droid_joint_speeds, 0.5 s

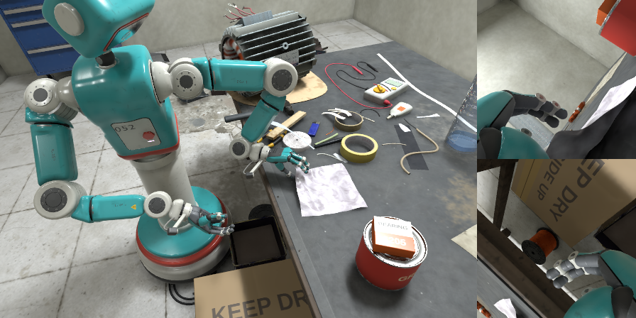R joints 66 10 -96 92 3 -21 -131, 336 178 17, 30 93 21, 6 20 -98, 35, tips 10 8 82, 16 53 82, 4 53 83, -6 27 43, -14 26 39. L joints 34 88 -91 128 145 111 -34, 242 383 31, 42 61 -67, -38 -55 -74, 37, tips 10 -7 82, 16 -54 84, 5 -55 83, -6 -26 43, -14 -26 39. Torso joints 18. Camera 733 180 552, -75 8 -66, 19 98 -10

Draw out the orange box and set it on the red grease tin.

[0.00, 0.00, 0.00, 0.00, 0.00, 0.00, 0.00, 0.45, 0.000, 0.000, 0.000, 0.000, 0.000, 0.000, 0.000, 0.000, 0.000, 0.000, 0.000, 0.000, 0.000, 0.000, 0.000, -0.70, -0.07, 0.62, 0.09, -0.12, 0.14, -0.07, 0.37, 0.000, 0.000, 0.000, 0.000, 0.000, 0.000, 0.000, 0.000, 0.000, 0.000, 0.000, 0.000, 0.000, 0.000, 0.000, -0.001]
